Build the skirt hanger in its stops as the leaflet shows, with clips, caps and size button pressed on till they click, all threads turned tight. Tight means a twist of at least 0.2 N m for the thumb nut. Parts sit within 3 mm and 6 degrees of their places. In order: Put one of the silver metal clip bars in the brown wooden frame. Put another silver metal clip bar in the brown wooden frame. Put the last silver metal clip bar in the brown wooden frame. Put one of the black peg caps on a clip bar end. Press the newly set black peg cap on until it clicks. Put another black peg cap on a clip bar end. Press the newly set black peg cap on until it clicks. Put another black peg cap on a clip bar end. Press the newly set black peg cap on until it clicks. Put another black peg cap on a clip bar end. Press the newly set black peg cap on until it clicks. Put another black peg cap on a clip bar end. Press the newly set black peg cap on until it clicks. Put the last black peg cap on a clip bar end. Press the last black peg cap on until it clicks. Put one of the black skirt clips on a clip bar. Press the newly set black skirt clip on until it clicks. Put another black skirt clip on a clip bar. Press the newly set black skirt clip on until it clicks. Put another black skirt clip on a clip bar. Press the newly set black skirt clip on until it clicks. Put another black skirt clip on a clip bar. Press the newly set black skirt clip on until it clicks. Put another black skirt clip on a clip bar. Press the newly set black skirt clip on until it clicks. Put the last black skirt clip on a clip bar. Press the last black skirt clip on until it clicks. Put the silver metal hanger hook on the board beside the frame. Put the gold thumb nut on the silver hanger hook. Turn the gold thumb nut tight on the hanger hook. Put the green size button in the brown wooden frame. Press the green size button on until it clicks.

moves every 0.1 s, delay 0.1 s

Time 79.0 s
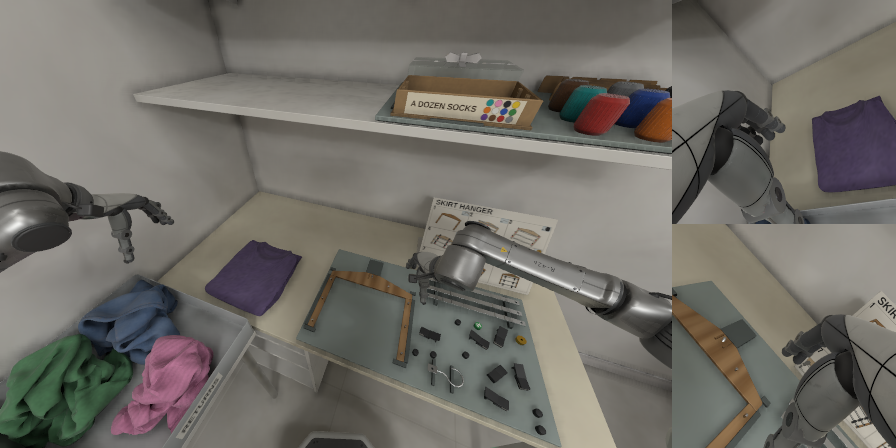C542 R561646349500600500503500600104t509490633i526612635m507613635r489543572e639586276 L392592342500600500497500400104t509510633i525388635m506387635r489387631e349574247 E502541

B511502524
hold
hold
hold
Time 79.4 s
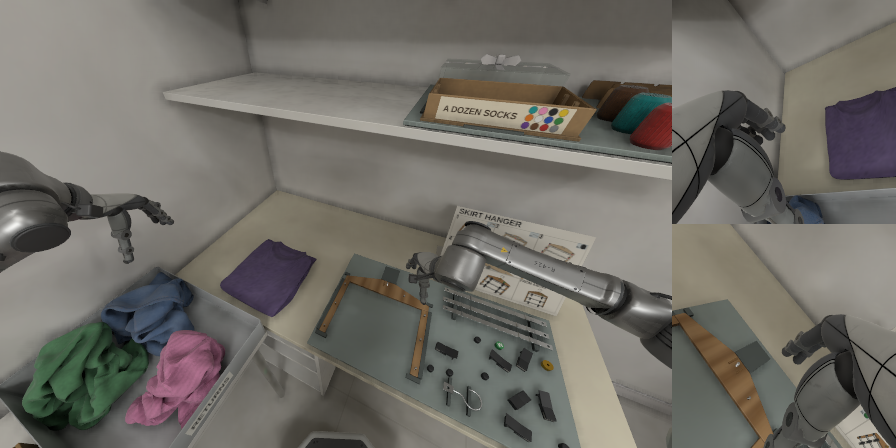C542 R561646348500600500503500600104t509490633i526612635m507613635r489543572e638586280 L392592342500600500497500400104t509510633i525388635m506387635r489387631e348575246 E502541

hold
hold
hold
hold
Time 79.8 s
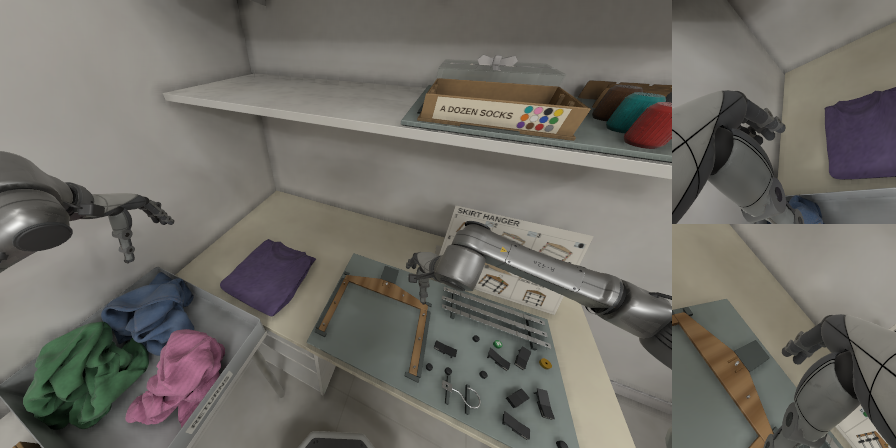C542 R561646349500600500503500600104t509490633i526612635m507613635r489543572e637586281 L392592343500600500497500400104t509510633i525388635m506387635r489387631e348574247 E502541

hold
hold
hold
E497500
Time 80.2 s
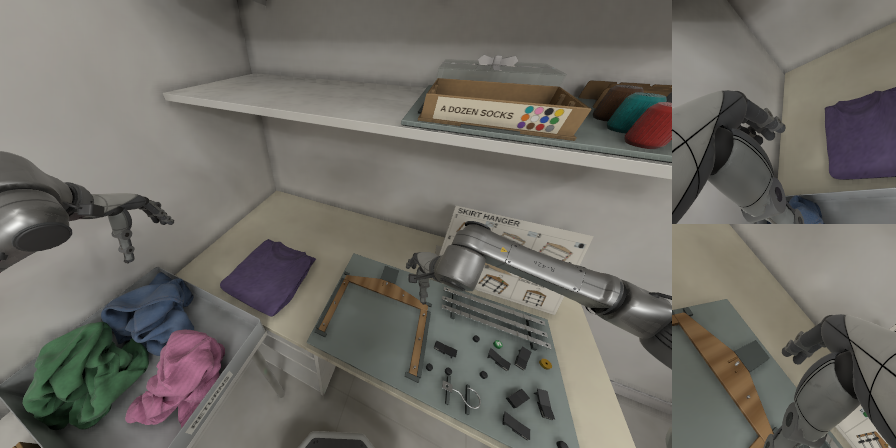C542 R561646349500600500503500600104t509490633i526612635m507613635r489543572e637586281 L392592343500600500497500400104t509510633i525388635m506387635r489387631e348574247 E502541

E478503
E448508
E417512
E400515
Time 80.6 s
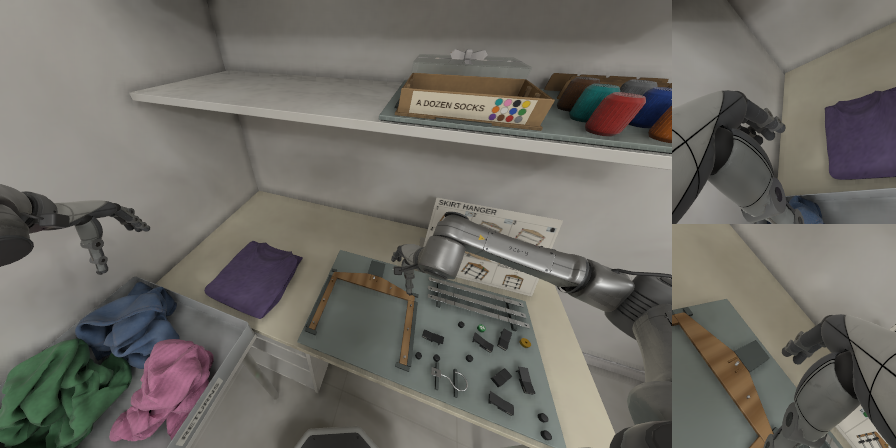C543 R546645356500600500491500600104t509490633i526612635m507613635r489543572e630586297 L379592329500600500509500400104t509510633i525388635m506387635r489387631e347574228 E495542

E404514
E430510
hold
hold
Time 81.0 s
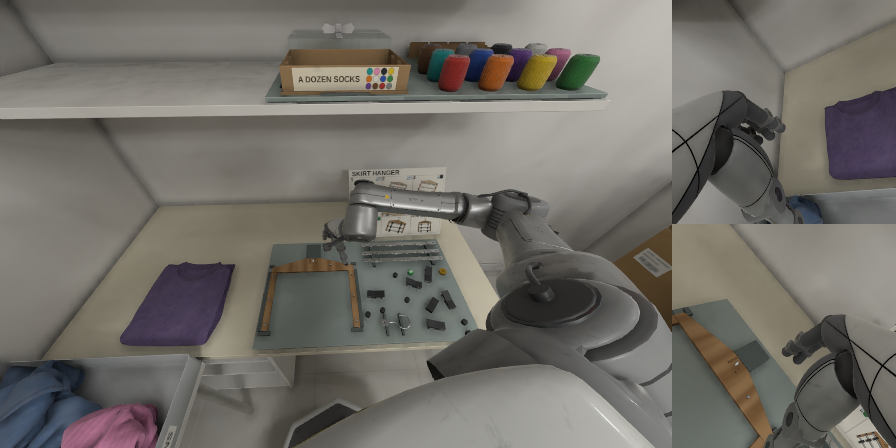C546 R496644364500600500455500589104t509490633i526612635m507613635r489543572e596585341 L351590278500600500545500411104t509510633i525388635m506387635r489387631e358573172 E473545

hold
hold
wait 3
R500500498
R498501494497501502500
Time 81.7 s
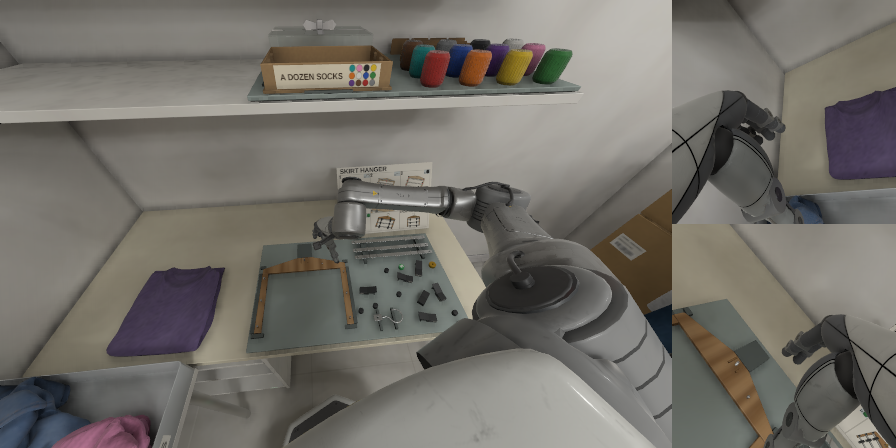C546 R492644364500600500452500588104t509490633i526612635m507613635r489543572e592585344 L349590273500600500548500412104t509510633i525388635m506387635r489387631e360573168 E471546

R495504486492503506500
R491507477487505510500
R487507469481507513500
R483505462475510516500e503517490
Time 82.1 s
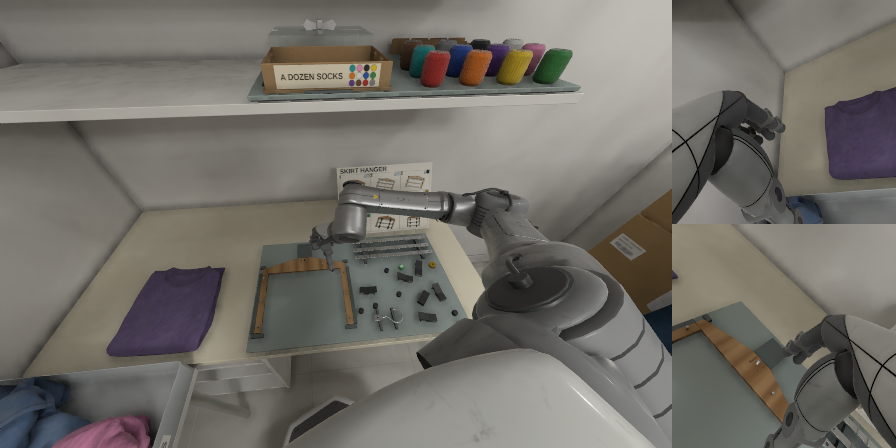C546 R488646356489598485456509590104t509490633i526612635m507613635r489543572e592588342 L349590273500600500548500412104t509510633i525388635m506387635r489387631e360573168 E471546

R479502456470514519500e504520487
R477495454465517521500e506524482
R475486456459521523500e508526479
R475475463454526525500e508527476
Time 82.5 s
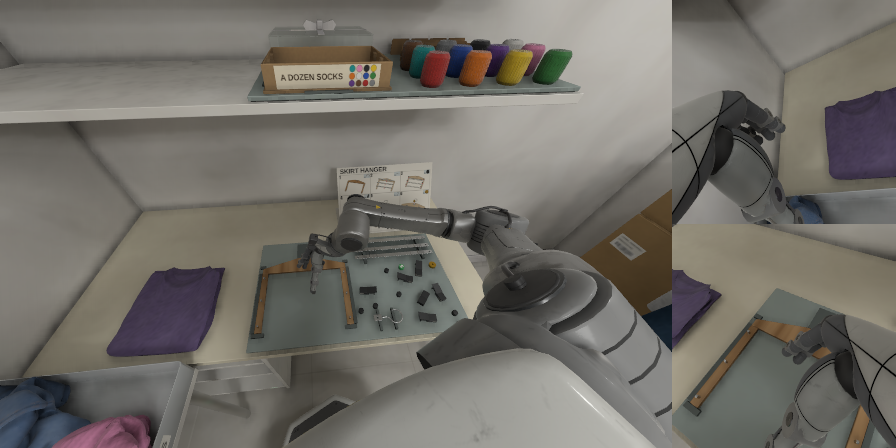C546 R477645336456574449470541586104t509490633i526612635m507613635r489543572e594597337 L349591273500600500548500412104t509510633i525388635m506387635r489387631e360573168 E471546

R477465475449530525500e509527474
R480457492445533525500e510524473
R486452513441536524500e509520474
R494450534437538524500e509516476
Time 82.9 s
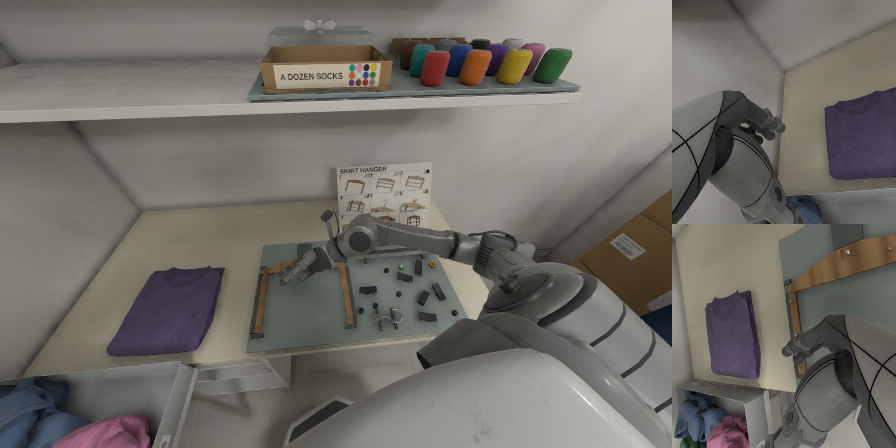C546 R465626328415507448479586547104t509490633i526612635m507613635r489543572e598607327 L349590273500600500548500412104t509510633i525388635m506387635r489387631e360573168 E471546

R504453553434538523500e509512480
R514461568432538523500e508508485
R524471579431537523500e507504489
R533484583430536524500e507502492
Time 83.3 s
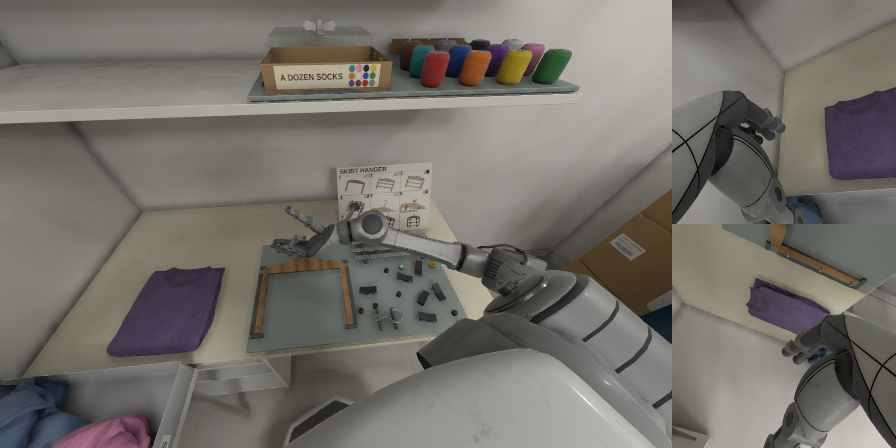C546 R467606356412459523454584472104t509490633i526612635m506613635r489543572e602611319 L349591273500600500548500412104t509510633i525388635m506387635r489387631e360573168 E471546

R541497584430536526500e506500494
R549512580431537527500
R557526573433537528500
R563536564436539529500
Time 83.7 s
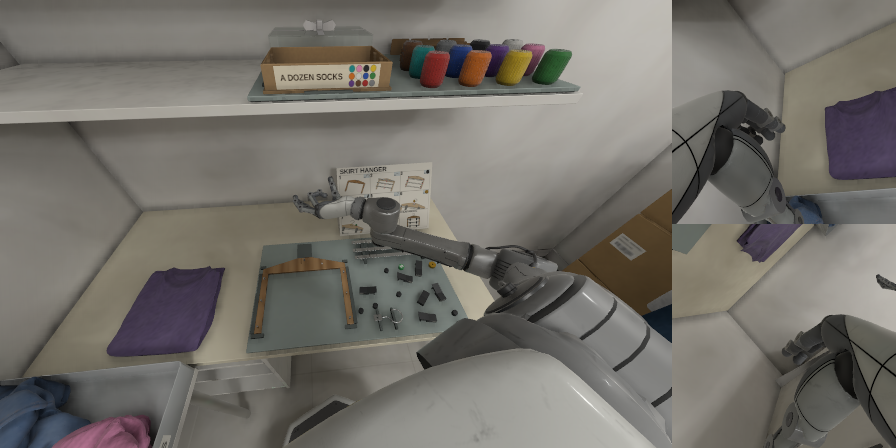C546 R487609394454497589412512454104t509490633i526612635m506613635r489543572e605610317 L349591273500600500548500412104t509510633i525388635m506387635r489387631e360573168 E471546

R568544554440542528500e506498496
R573551541444544527500e507497496
R574552527449545525500e507499494
R571550514456544521500e506500494
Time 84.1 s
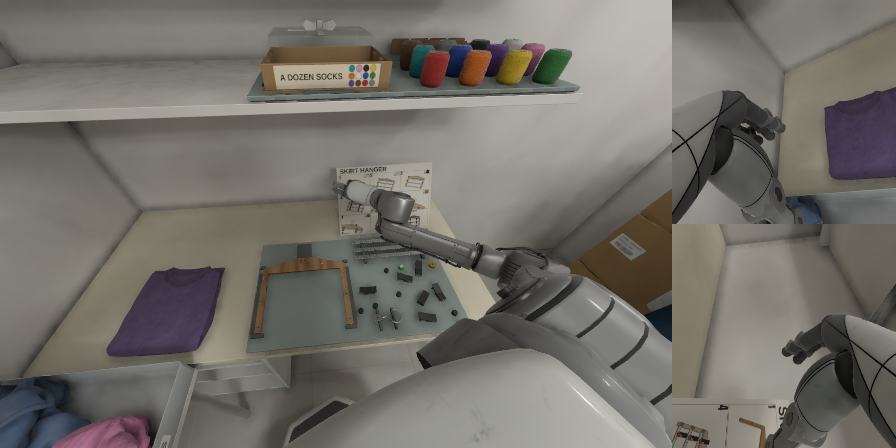C546 R518632415494566575412461527104t509490633i526612635m506613635r489543572e609609315 L349590273500600500548500412104t509510633i525388635m506387635r489387631e360573168 E471546

R564545503462541517500e505499495
R556539494468537514500e504499495
R548533489473533511500e503500496
R539526487478528508500e502500497
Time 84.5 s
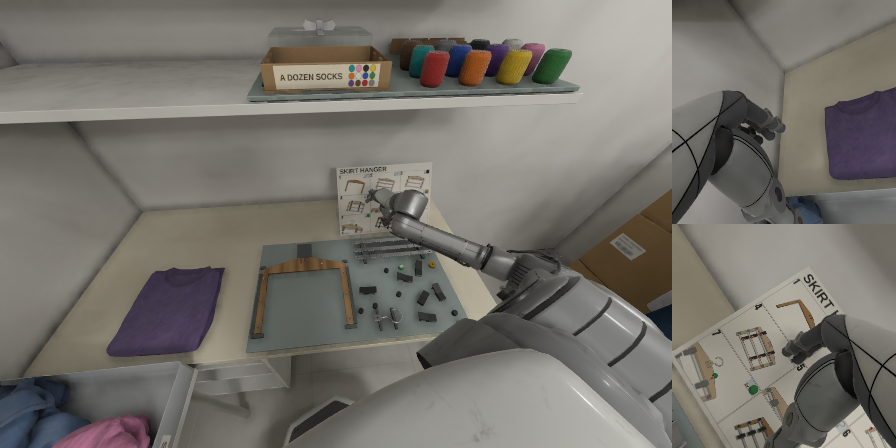C546 R544652414504596529455475586104t509490633i526612635m506613635r489543572e612608311 L349590273500600500548500412104t509510633i525388635m506387635r489387631e360573168 E471546

R531520486482523505500e502499499
R524515487486518504500
R516510490490513502500
R509505494494507501500
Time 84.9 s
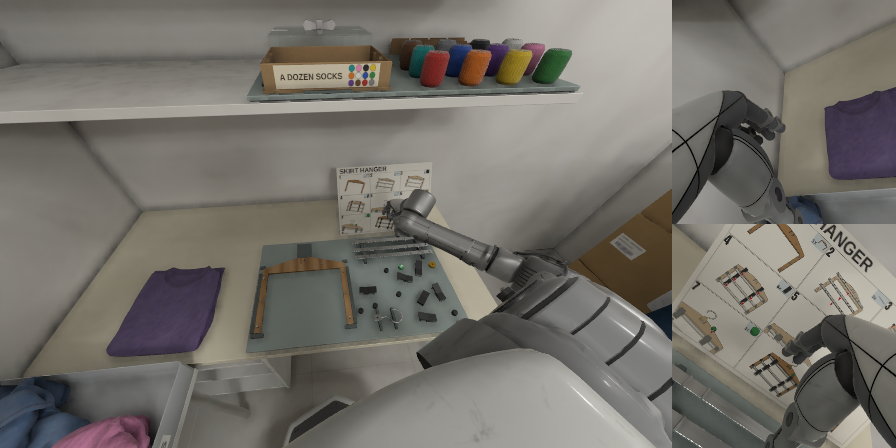C546 R556661408500600504486496599104t509490633i526612635m506613635r489543572e613608309 L349590273500600500548500412104t509510633i525388635m506387635r489387631e360573168 E471546

R504501497497503500500
hold
hold
hold
hold
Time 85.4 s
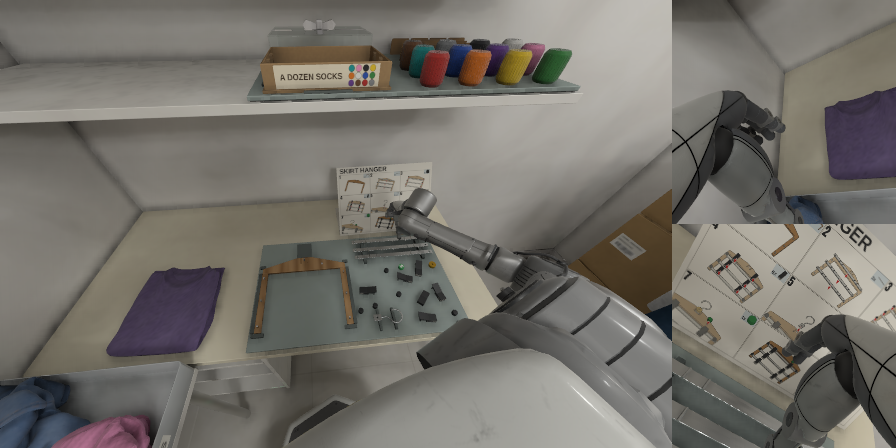C546 R558662406500600500491500600104t509490633i526612635m506613635r489543572e613608310 L349590273500600500548500412104t509510633i525388635m506387635r489387631e360573168 E471546

hold
hold
R500499500
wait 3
R500508499t501505501i500496501m500497500
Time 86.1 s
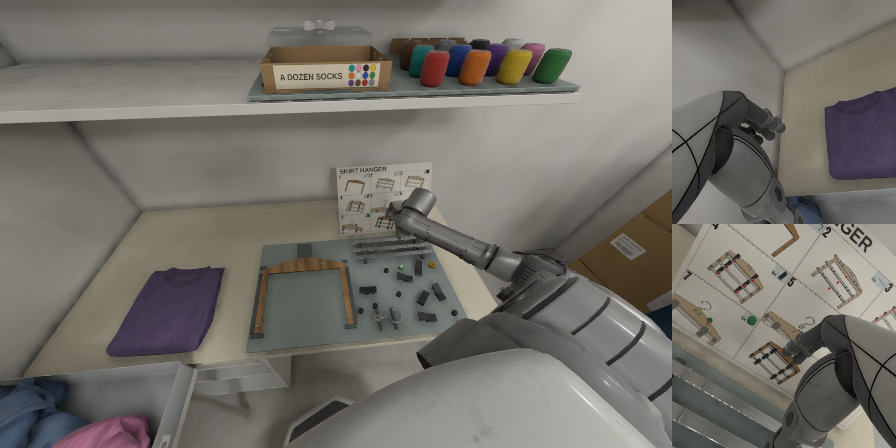C546 R558662407500600500491500600104t509490633i526612635m507613635r489543572e613608310 L349590273500600500548500412104t509510633i525388635m506387635r489387631e360573168 E471546

R500518498501500500500t501508501i500493501m500493500
R500525498t502511500i500490500m500490500
R501527499t502510500i500490500m500489500
R501524499t502510500i500491499m500489500
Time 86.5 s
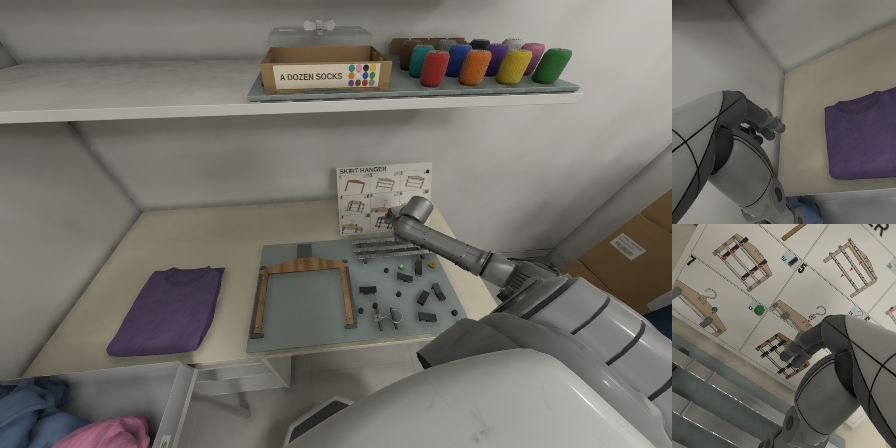C546 R557670406500600500491500600087t510500634i526602636m506604635r489543572e611611308 L349590273500600500548500412104t509510633i525388635m506387635r489387631e360573168 E471546

R500518499t502509500i500491500m500490500
R500509499t502510500i500490500m500490500
Rt502511500i500489500m500489500
Rt502510500i500489500m500489500
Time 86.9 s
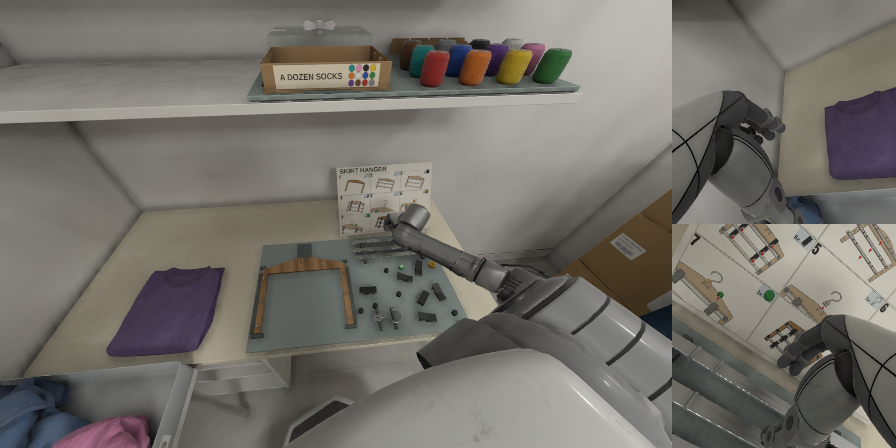C546 R558677406500600500491500600063t512512634i526590636m506591635r489543572e608615307 L349590273500600500548500412104t509510633i525388635m506387635r489387631e360573168 E471546

Rt502510500i500489500m500489500
Rt501509500i500489500m500489500
Rt501509500m500489500
Rt501508500i500494500m500495500
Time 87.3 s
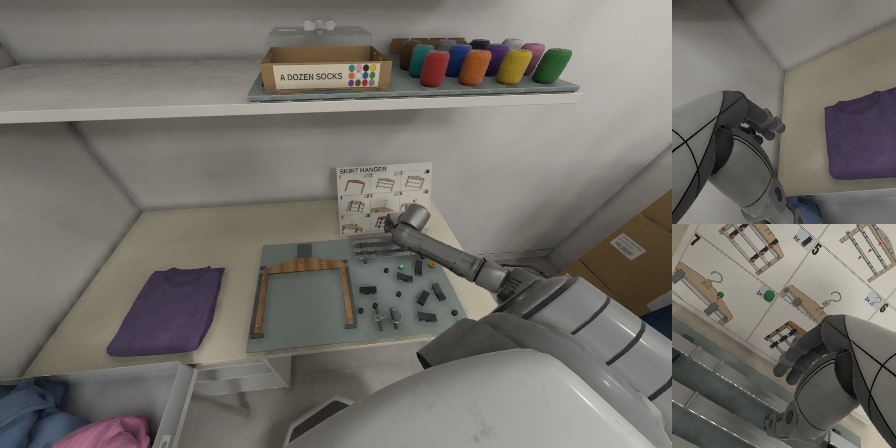C546 R558677406500600500491500600037t514524634i526576636m506577635r489543572e608615307 L349590273500600500548500412104t509510633i525388635m506387635r489387631e360573168 E471546

Rt500502500i500496500m500496500
Rt500502500
Rt500505499i499496499m500495499r500501499
Rt500501500i500499500m500499500
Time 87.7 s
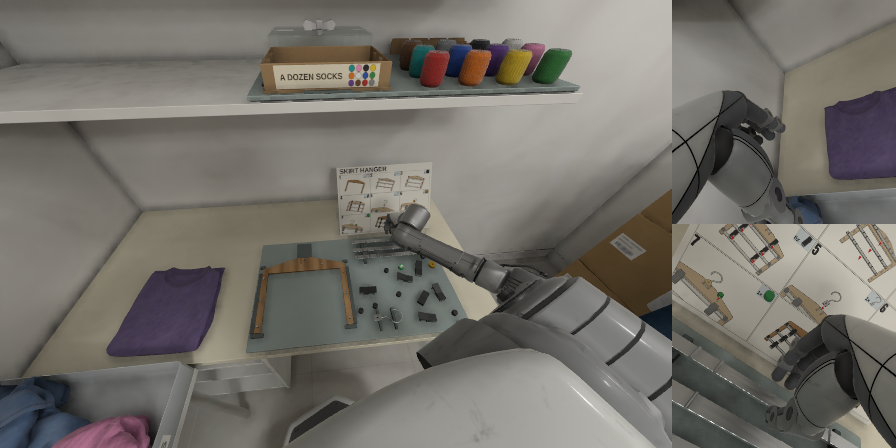C546 R558677406500600500491500600027t515529634i526571636m506571635r489543572e608615307 L349590273500600500548500412104t509510633i525388635m506387635r489387631e360573168 E471546

Rt500502500i500499500m500499500
R500502500t500499500i500499500m500499500
R500512501t500503500i500495500m500495500r500500501
R499519502t501503500
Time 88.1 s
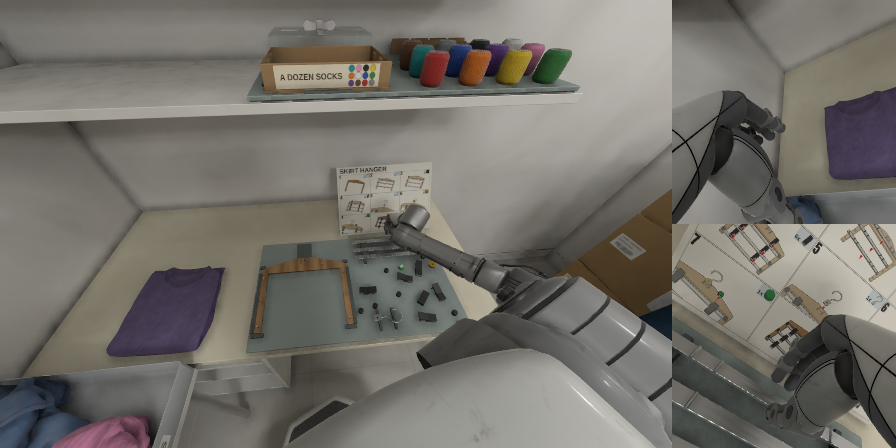C546 R557678407500600500491500600022t515531634i525569635m506569635r489544571e608615307 L349590273500600500548500412104t509510633i525388635m506387635r489387631e360573168 E471546

R500517502i500495500m500496500
R500510500t500503500i500495500m500495500
Rt500503501i500495500m501500500
Rt499500500i500499500m501500500
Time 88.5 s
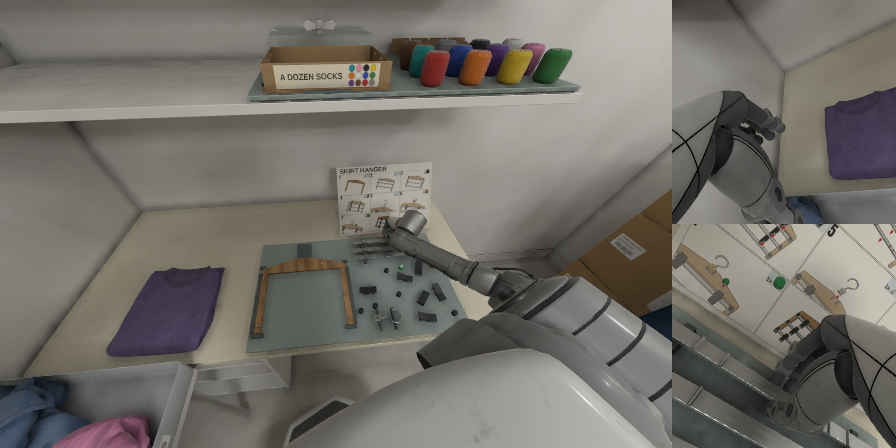C546 R557684407500600500491500600014t516534634i526563636m506564636r489544572e605618307 L349590273500600500548500412104t509510633i525388635m506387635r489387631e360573168 E471546

R501500499t501509497i499497498m500497498r500500498
R501500499500499500500t502517494i498493497m499492497r500500497
Rt502520493i498490496m499491496
Rt501519494r500500497
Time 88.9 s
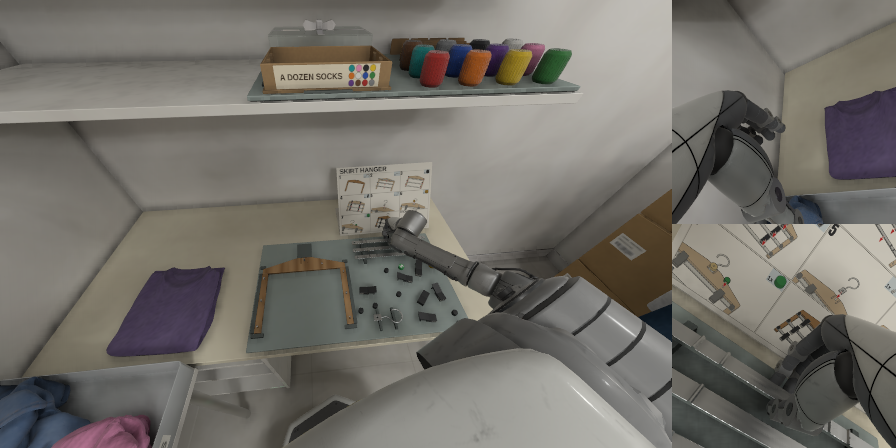C546 R557684407500600500490500599012t516536634i525563635m507563635r489544569e605618307 L349590273500600500548500412104t509510633i525388635m506387635r489387631e360573168 E471546

R500498500t501519494i499489497m500490496r500500497
R500491500t501519494r500500497
R499483499t501519493i498489496r500501497e506492504
R494476495t501519493r500501497e507491504
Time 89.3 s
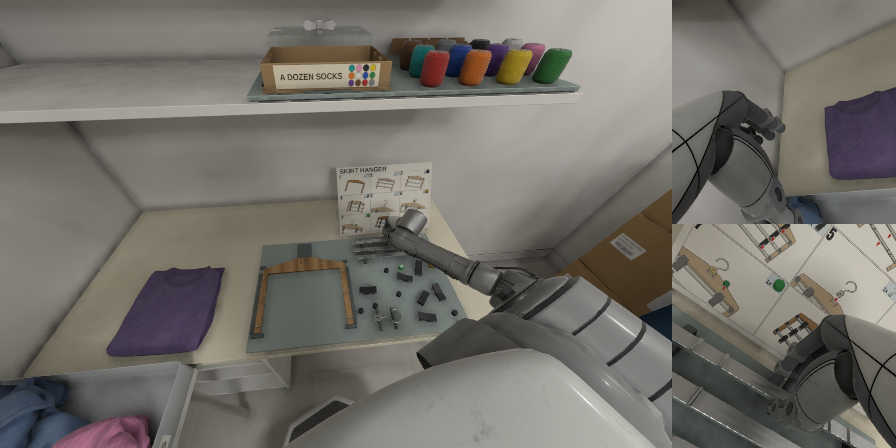C546 R557682407500600500490500599011t516536634i526562636m508563635r489544566e605618307 L349590273500600500548500412104t509510633i525388635m506387635r489387631e360573168 E471546

R484474490t501520493i498490496r500501497e503495503
R469481484t501520493r500501497e494505501
R457490478t501520493r500501497e484514500
R451496475t501520493e478518499
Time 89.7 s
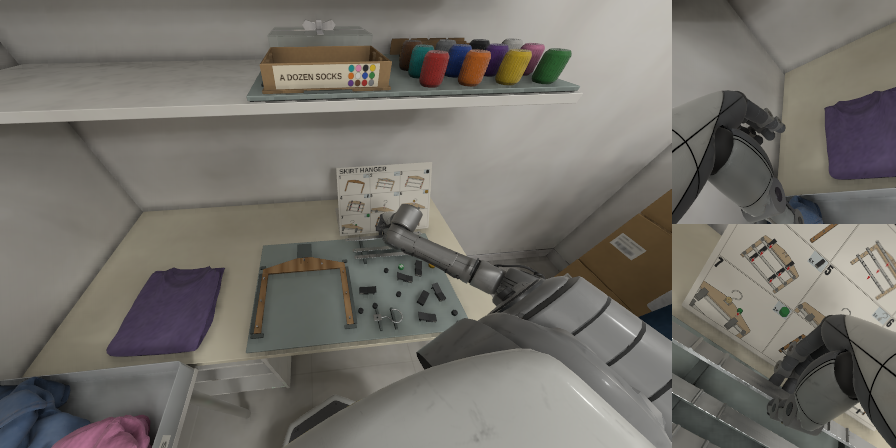C546 R547674402500600501490499599011t516535634i526562635m508563635r489545562e606616308 L349590273500600500548500412104t509510633i525388635m506387635r489387631e359573168 E471546

R450499475t501520493r500501499e474519500
R450500475t501520493e472519500
R451499475t502520493e470518500
R451499475t502520493e468518500
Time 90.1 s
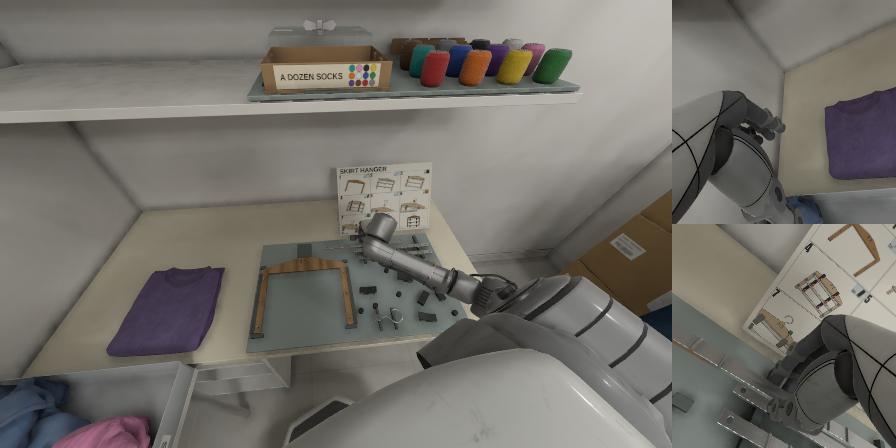C546 R526673392500600501490499599011t516535634i526562635m508563635r489547560e596625307 L349590273500600500548500412104t509510633i525388635m506387635r489387631e360573168 E471546

R451499475t502520493e467517501
R451500474t502520493e465516501
R450499474t502520493e463514500
R451499475t502520493e461513499
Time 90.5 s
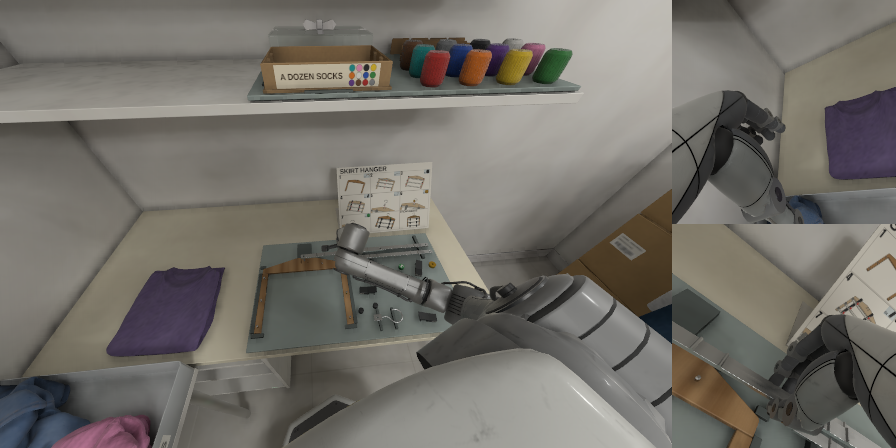C546 R504673381500600501490499599011t516535634i526562635m508563635r489547560e582632306 L349590273500600500548500412104t509510633i525388635m506387635r489387631e360573168 E471546

R451499475t502520493e460511499
R451500475t502520493e460510499
R453501475t502520493e460508498
R459503479t502520493e465506497
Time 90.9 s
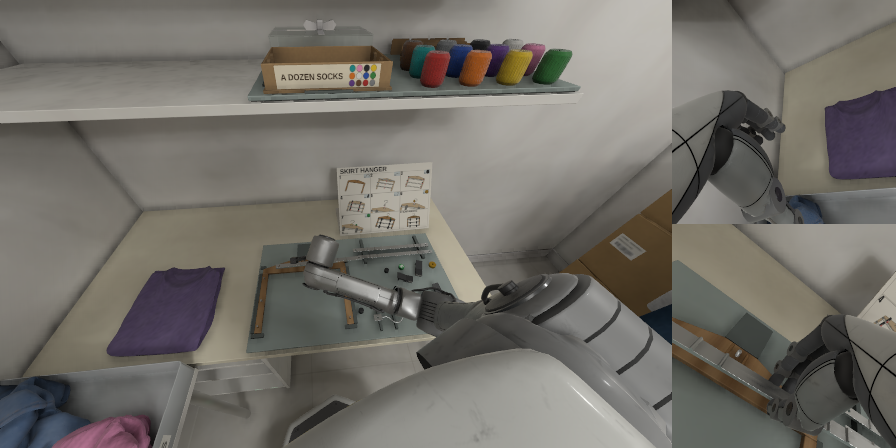C546 R482673370500600501490499599011t516535634i526562635m508563635r489547560e566637305 L349590273500600500548500412104t509510633i525388635m506387635r489387631e360573168 E471546

R469508484t502520493e472504496
R483513490t502520493e484503496
R494515495t502520493e494502496
R500510499t502520493e498501498
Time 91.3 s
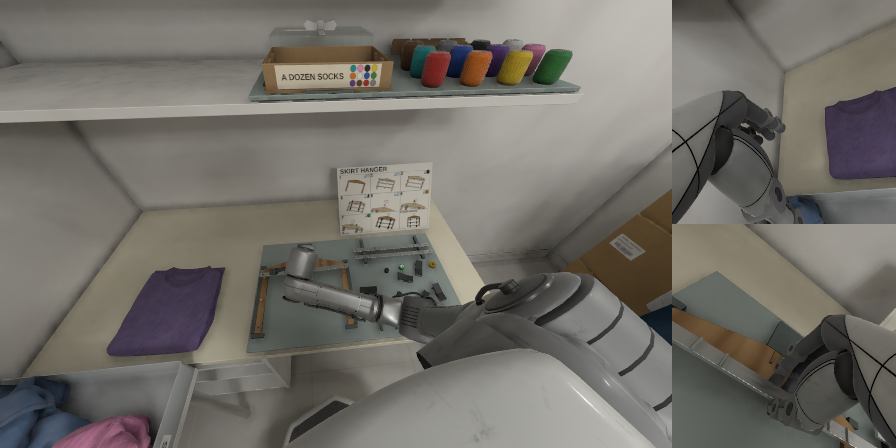C546 R471678364501600500490500599011t516535634i526562635m508563635r489547560e555639304 L349591273500600500548500412104t509510633i525388635m506387635r489387631e360573168 E471546

Rt502520493e499500500
Rt502520493
Rt502520493
Rt502520493
Rt502520493
Rt502520493
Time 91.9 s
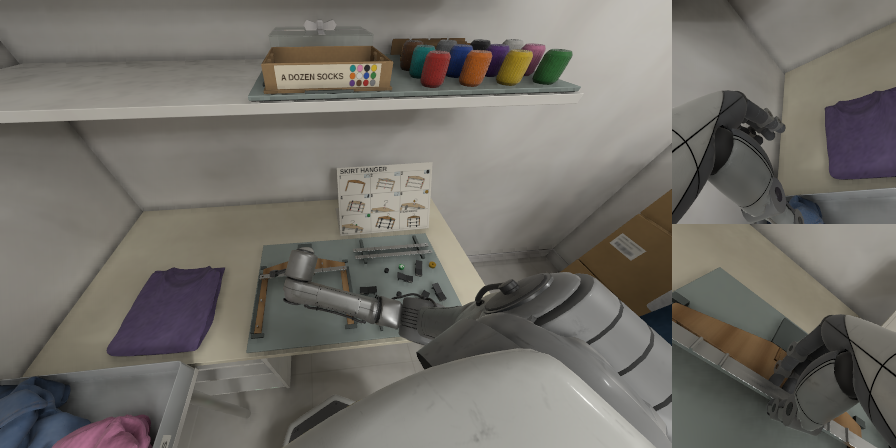C546 R471680364500600500490500599011t516535634i526562635m508563635r489547560e554640303 L349591273500600500548500412104t509510633i525388635m506387635r489387631e360573168 E471546

R502499500t502520493
Rt502520493
Rt502520493
Rt502520493
Rt502520493
R501499499501502500500t502520493
R500500499501504499500t502520493
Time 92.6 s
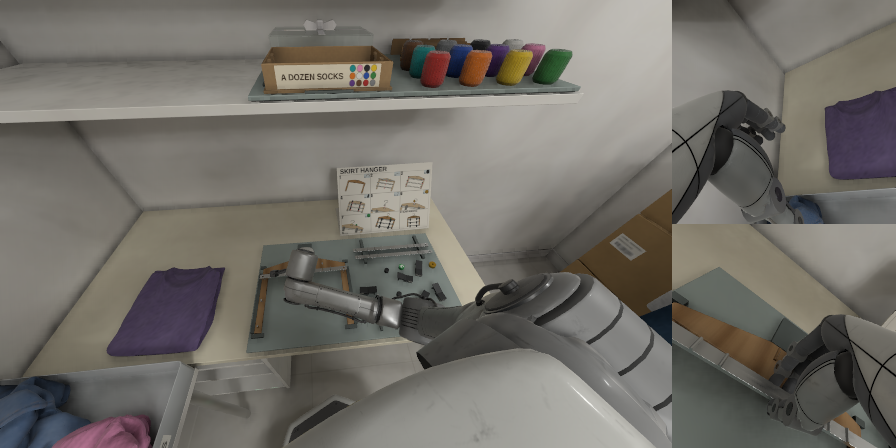C546 R471680364500600501490500600011t516535634i526562635m508563635r489547560e554640303 L349590273500600500548500412104t509510633i525388635m506387635r489387631e360573168 E471546

R500501499501503499500t502520493
R500501500t502520493
R501501500t502520493
Rt502520493
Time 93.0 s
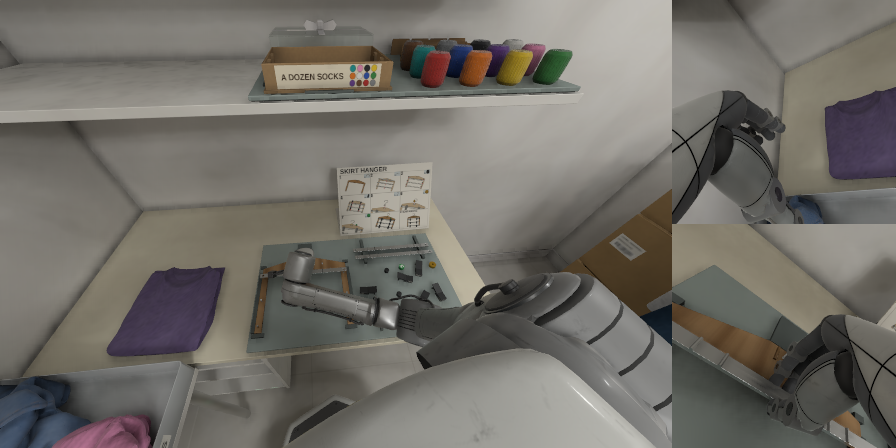C546 R471681364501600502494499600011t516535634i526562635m508563635r489547560e553640302 L349591273500600500548500412104t509510633i525388635m506387635r489387631e360573168 E471546

Rt502520493
Rt502520493
Rt502520493
R501500500t502520493
R502501500499500500500t502520493
R502502500t502520493
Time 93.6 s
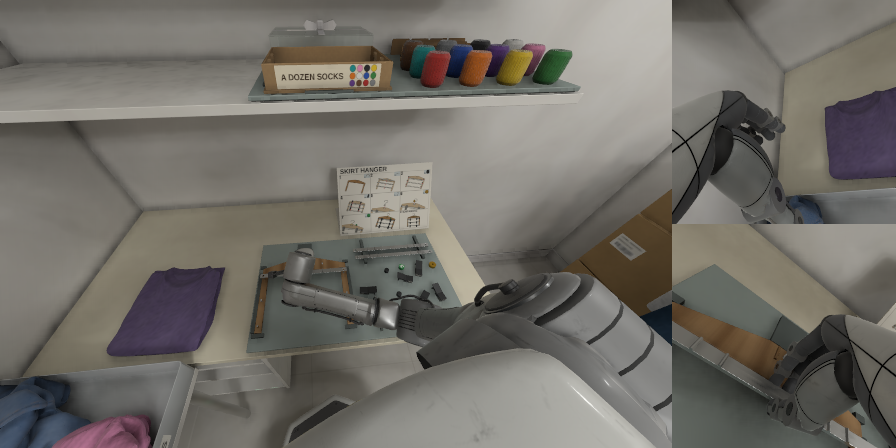C546 R471681364501600501493499600011t516535634i526562635m508563635r489547560e553640302 L349590273500600500548500412104t509510633i525388635m506387635r489387631e360573168 E471546

R501504500t502520493
Rt502520493
R501501499t503520493
Rt503520493
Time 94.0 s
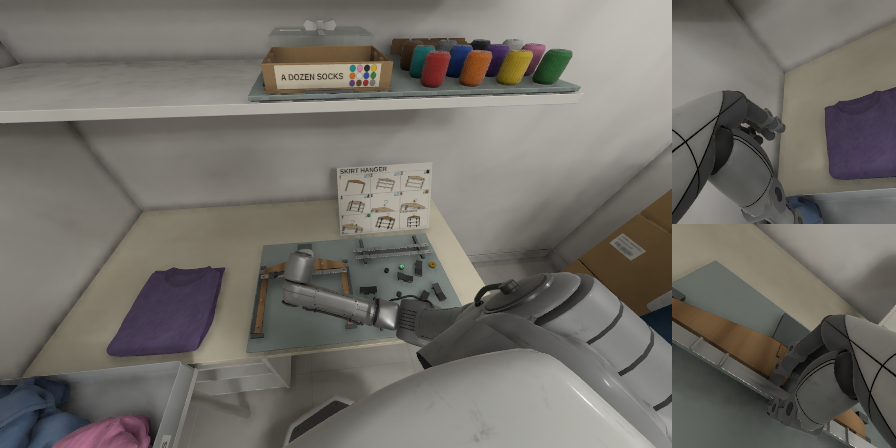C546 R471682364501600501493499600011t516535634i526562635m508563635r489547560e552640302 L349590273500600500548500412104t509510633i525388635m506387635r489387631e360573168 E471546

Rt503520493
Rt503520493
R501497500
R501494500
R501494499
R500496499502500499500
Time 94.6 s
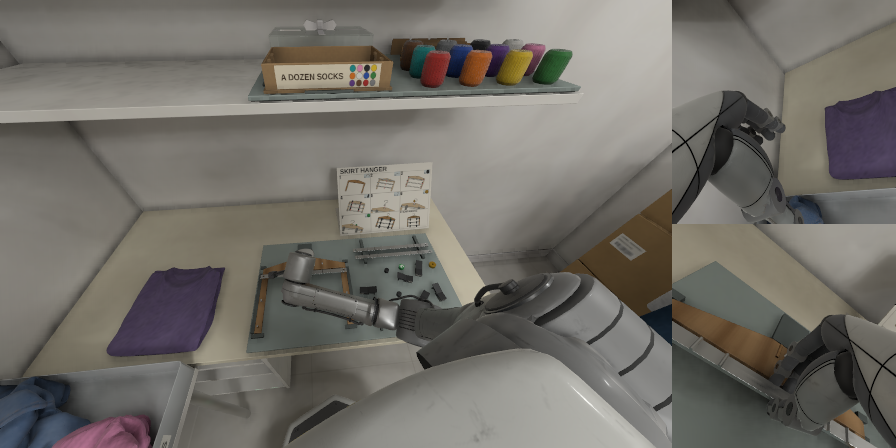C546 R471682364501600501494499600011t516535634i526562635m508563635r489547560e552640302 L349590273500600500548500412104t509510633i525388635m506387635r489387631e360573168 E471546

hold
hold
hold
R502500500500500501500
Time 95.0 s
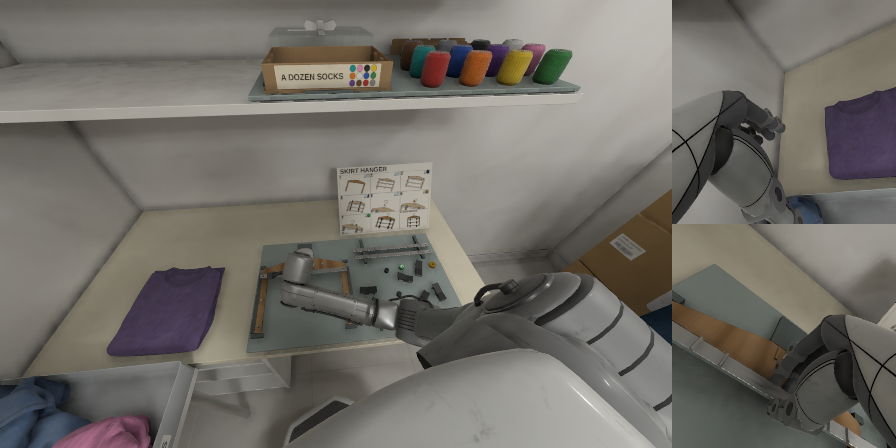C546 R470681364502600502494498600011t516535634i526562635m508563635r489547560e552640302 L349591273500600500548500412104t509510633i525388635m506387635r489387631e360573168 E471546

R502501500499500501500
R502502500
R501503500
hold
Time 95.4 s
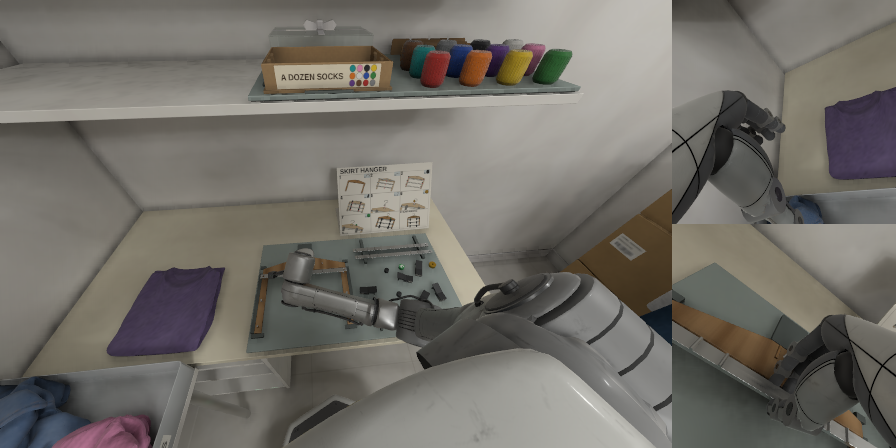C546 R471682364502600501494499600011t516535634i526562635m508563635r489547560e552640302 L349590273500600500548500412104t509510633i525388635m506387635r489387631e360573168 E471546

hold
hold
R501505499501500500500
R501510499
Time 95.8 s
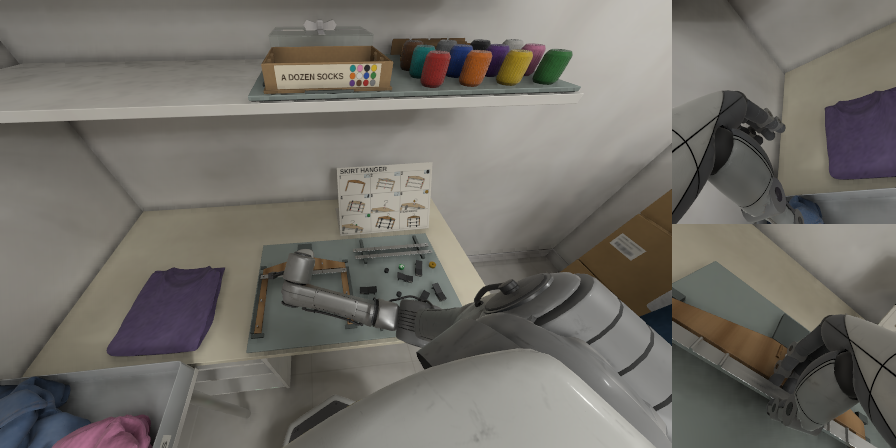C546 R470682364502600501494499600011t516535634i526562635m508563635r489547560e552640302 L349590273500600500548500412104t509510633i525388635m506387635r489387631e360573168 E471546

R501508499501500500500
hold
hold
Rt502515495i498493497m499493497
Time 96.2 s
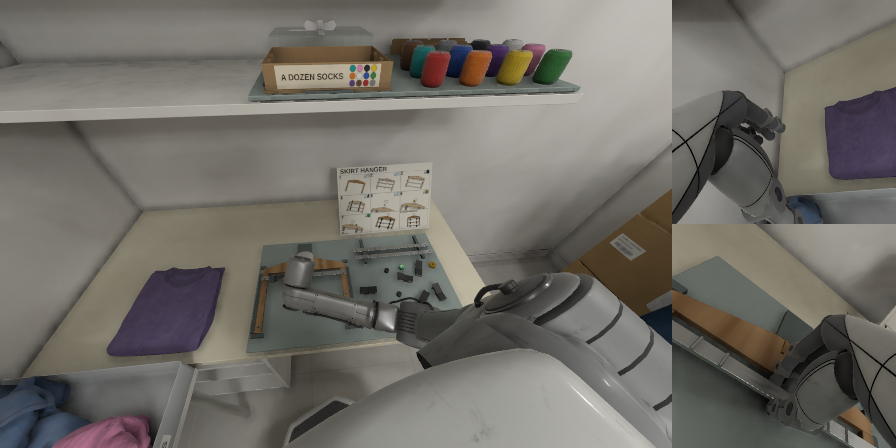C546 R470685364502600503494497600012t516535634i526562635m508563635r489547560e552641301 L349591273500600500548500412104t509510633i525388635m506387635r489387631e360573168 E471546

Rt501505499i499498499m500498499
Rt500499500i500501500m500501500
hold
Rt500499500i500501500m500501500
Ri500501500
Rt500497500i500503500m500503500
Rt499495500i500507500m500508500r500499503
Rm499509500r500499506
Rt500498500i500506500m499509500
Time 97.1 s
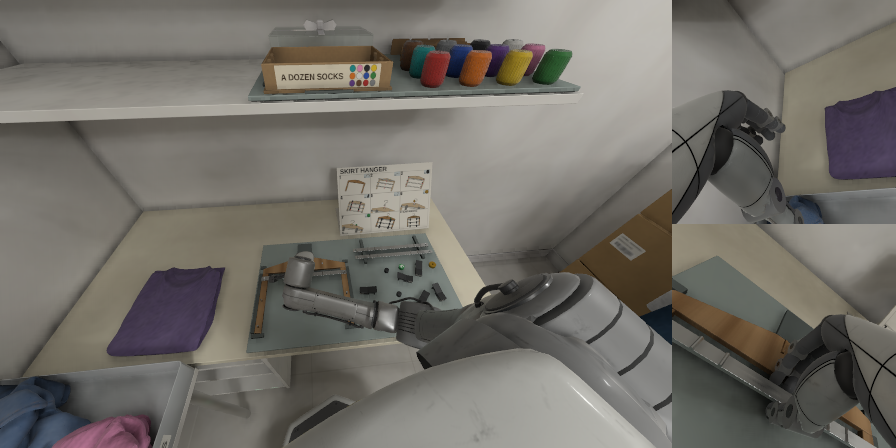C546 R470685364502600503494497600019t515531634i526566635m508566635r489546561e552641301 L349590273500600500548500412104t509510633i525388635m506387635r489387631e360573168 E471546

R501499500t500501500i500505501m499507501r500499506
R501492501i500505501m499506502r500498505e499498505
R503484502m500506502e501497507
R510479504m500500501e506497507
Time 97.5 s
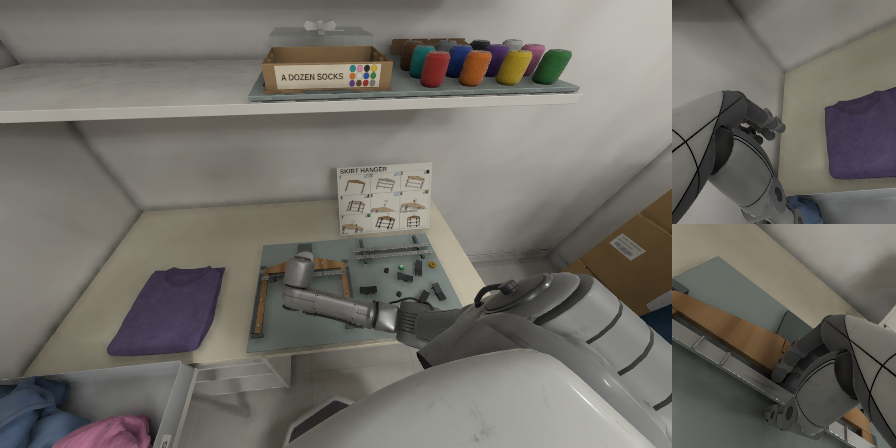C546 R470684364502600503494497600027t515530634i526571635m506574635r489544569e552641302 L349590273500600500548500412104t509510633i525388635m506387635r489387631e360573168 E471546

R519477506i500499500m501497500r500500501e514497506
R533484511i500498500m500496500e525496505
R544493515e535494503
R548497518499499501500
